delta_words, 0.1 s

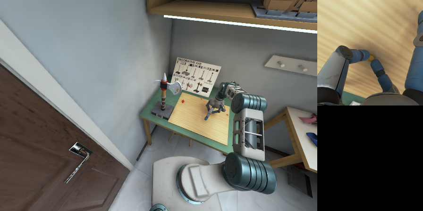R 458 736 554, 1 100 0, -76 1 65, 10, tips 0 -14 157, 112 0 148, 0 15 157, -112 0 148. Base. Camera 772, 0 77 64, 100 0 0

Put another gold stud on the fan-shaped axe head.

R left 14 up 8 away 9 cw 1 close 10t500503499i500500500m500495498r500500500 B500500500
